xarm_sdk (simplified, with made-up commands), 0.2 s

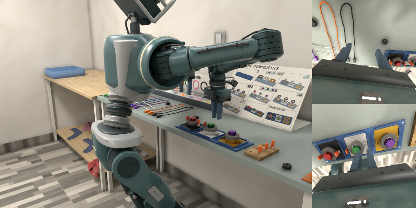R 325 -149 96, 1 0 -100, 19 -98 0, 17. L 381 197 131, -1 0 -100, 1 -100 0, 70. Base. Camera -372 -1037 456, 41 87 -26, 90 -43 -3
right.set_servo_cartesian([324.9, -148.5, 96.4, -179.9, -0.5, 10.8])
right.set_gripper_position(131)
left.set_servo_cartesian([380.9, 197.4, 130.9, -179.9, 0.4, 0.6])
left.set_gripper_position(539)
base.move(0.0, 0.0, 0.0)

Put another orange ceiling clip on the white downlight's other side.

right.set_servo_cartesian([335.1, -200.7, 100.0, -180.2, -0.4, 10.8])
left.set_servo_cartesian([381.0, 197.5, 130.4, -179.8, 0.5, 0.6])
base.move(0.1, 0.1, 0.0)
